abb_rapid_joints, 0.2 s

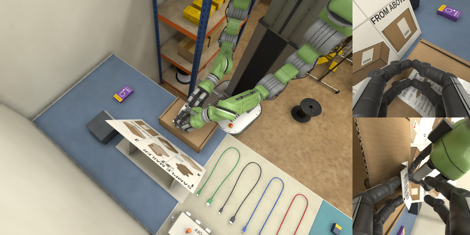R joints -32 -18 28 108 -9 -61 40, 565 8 931, 92 18 -34, 33 7 94, 38, tips 18 -24 147, 18 30 148, -18 30 147, -18 -20 147. L joints -6 -1 59 55 56 -93 80, 656 23 911, 49 -51 -70, -73 -69 0, 0, tips 19 7 146, 18 -6 146, -18 -6 145, -18 7 145. Torso joints 639. Base. Camera 909 271 1763, -28 -30 -91, -76 65 2
T_ROB_R: MoveAbsJ [-32.4,-17.9,27.9,108.1,-9.1,-61.2,39.9], vmax, fine, tool0;
T_ROB_R: g_MoveTo 38.1;
T_ROB_R: Set_thumb [18.5,-24.2,147.2];
T_ROB_R: Set_index [18.4,29.8,147.7];
T_ROB_R: Set_middle [-18.4,30.5,147.4];
T_ROB_R: Set_ring [-18.4,-19.9,147.4];
T_ROB_L: MoveAbsJ [-5.7,-0.5,58.8,55.4,56.0,-92.8,79.7], vmax, fine, tool0;
T_ROB_L: g_MoveTo 0.0;
T_ROB_L: Set_thumb [18.8,6.9,145.8];
T_ROB_L: Set_index [18.4,-6.2,146.3];
T_ROB_L: Set_middle [-18.4,-5.6,144.8];
T_ROB_L: Set_ring [-18.4,7.2,144.9];
Set_torso [638.7];
Set_base [0.0,0.0,0.0];

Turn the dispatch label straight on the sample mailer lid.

T_ROB_R: MoveAbsJ [-32.6,-17.4,29.1,108.3,-8.0,-63.2,40.0], vmax, fine, tool0;
T_ROB_R: g_MoveTo 38.8;
T_ROB_R: Set_thumb [18.5,-24.2,147.3];
T_ROB_R: Set_index [18.4,30.2,147.8];
T_ROB_R: Set_middle [-18.4,29.7,147.5];
T_ROB_R: Set_ring [-18.4,-20.2,147.4];
T_ROB_L: MoveAbsJ [-5.7,-0.4,58.3,55.1,55.9,-92.6,79.4], vmax, fine, tool0;
T_ROB_L: Set_thumb [18.8,4.4,144.0];
T_ROB_L: Set_index [18.4,-2.9,145.2];
T_ROB_L: Set_middle [-18.4,-3.8,144.4];
T_ROB_L: Set_ring [-18.4,4.9,144.3];
